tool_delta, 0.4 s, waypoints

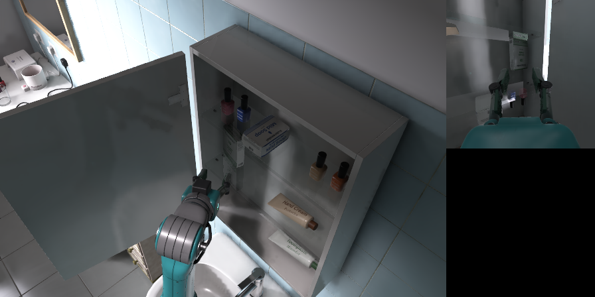R -28 711 567, 25 37 89, -97 2 26, 46. Camera 2203, -1 73 68, 100 1 0

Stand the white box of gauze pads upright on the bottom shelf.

R516485567472509489500
